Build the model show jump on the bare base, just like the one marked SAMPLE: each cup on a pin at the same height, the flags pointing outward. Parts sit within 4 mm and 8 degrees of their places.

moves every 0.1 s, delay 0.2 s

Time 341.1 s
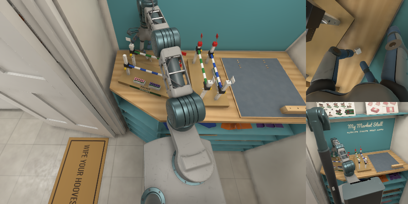C561 R487650433498600504547497588033t500474657i610500649m500526658r376500638e509586362

R501513502501511503500i501500499
R501512501501509503500i501500499
R501508501501507502500i499500501
R501504500500504501500
hold
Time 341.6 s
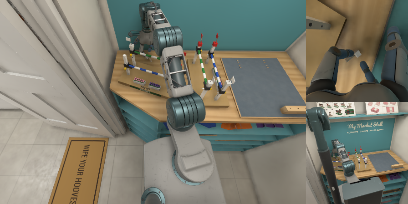C561 R488657434495600506563498578033t500474657i609500650m500526658r376500638e511584361

Ri501500499
Ri501500499
hold
hold
Ri499500501
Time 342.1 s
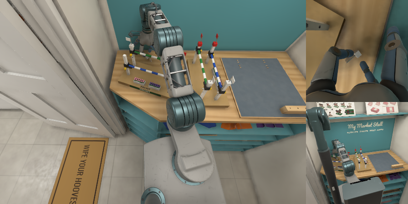C561 R488657434494600506564499577033t500474657i609500650m500526658r376500638e512584362

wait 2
R500502500
R500505500500501500500
R500506500i500500499
R500506500
R500506500i499500500
R500506500500501500500i495500502
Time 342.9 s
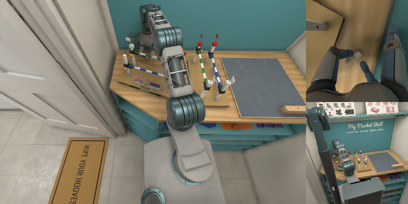C561 R488659434495600506564499576033t500474657i608500650m500526658r376500638e512585362

R500505500i493500503
R500504500i494500503
Ri493500503
Ri493500503
hold
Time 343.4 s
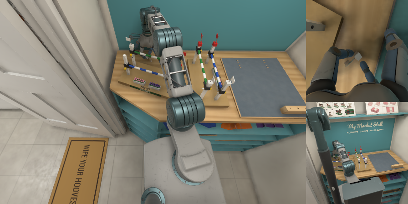C561 R488662434495600506565499576033t500474657i602500653m500526658r376500638e511586362

Ri495500502
Ri496500501
Ri496500501
R500500500500501500500i499500500
R500503500500507501500i498500500
R500505500500513501500
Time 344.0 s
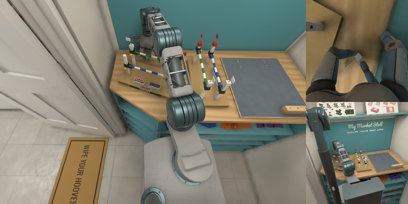C561 R488662434495600506565499576033t500474657i593500656m500526658r376500638e511586362

R500507500500511501500i498500501
R500507500499506500500i497500501
R501506500500503500500
R500504500
R500502500
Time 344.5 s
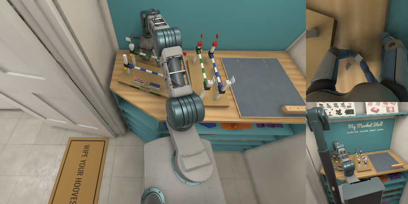C561 R488665435495600506576500565033t500474657i590500657m500526658r376500638e511586362

Ri499500500
Ri499500500
Ri499500500
Rt500503501i499500500m500498500
Ri498500500
Rt500503501
